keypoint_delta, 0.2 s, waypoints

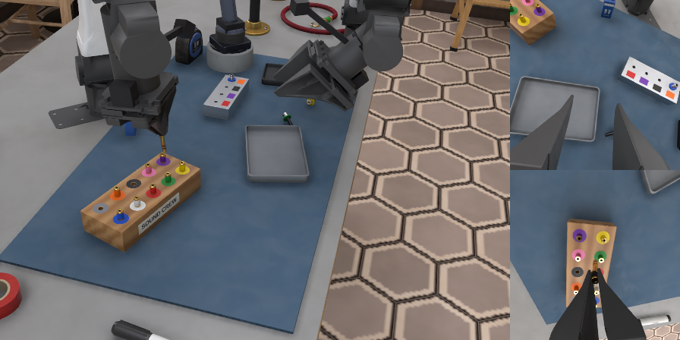R -116 461 706, 8 100 -2, 96 -9 -25, 8. L 62 471 869, -69 72 0, -1 0 100, 50. Camera 583, 2 60 80, 100 -4 0

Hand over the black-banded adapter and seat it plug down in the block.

R470530474486498503471503503 L513487559529524502529524502
